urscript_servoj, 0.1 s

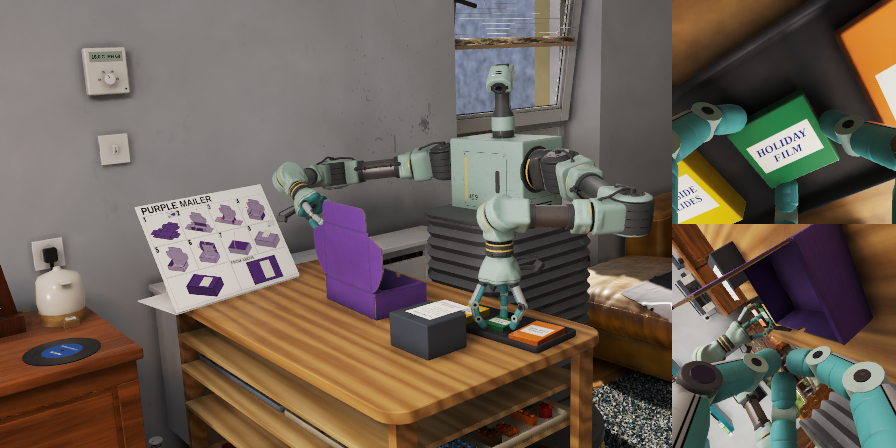R joints 80 55 -74 89 -65 76 -26, 530 -167 915, 3 87 -50, -87 -22 -44, 6, tips 0 -11 147, 9 5 146, -9 5 146. L joints 74 64 -74 107 -134 113 98, 454 370 765, 0 0 -100, -6 100 0, 59, tips 0 35 145, 34 -17 146, -35 -18 146. Torso joints 206. Base. Camera 1606 1416 1312, -56 -81 -20, -81 58 -6
servoj([1.3939, 0.9569, -1.2978, 1.5561, -1.1383, 1.3262, -0.4547]) # right
rq_move(245) # right
set_thumb([0.000, -0.011, 0.147]) # right
set_index([0.009, 0.005, 0.146]) # right
set_middle([-0.009, 0.005, 0.146]) # right
servoj([1.2864, 1.1155, -1.2936, 1.8599, -2.3380, 1.9796, 1.7082]) # left
rq_move(149) # left
set_thumb([0.000, 0.035, 0.145]) # left
set_index([0.034, -0.017, 0.146]) # left
set_middle([-0.035, -0.018, 0.146]) # left
set_torso([0.206])
set_base([0.000, 0.000, 0.0000])

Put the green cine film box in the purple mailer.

rq_move(244) # right
set_index([0.010, 0.005, 0.147]) # right
servoj([1.3343, 1.1171, -1.2951, 1.8650, -2.3329, 2.0305, 1.6866]) # left
rq_move(176) # left
set_thumb([0.000, 0.028, 0.143]) # left
set_index([0.018, -0.011, 0.141]) # left
set_middle([-0.018, -0.010, 0.141]) # left
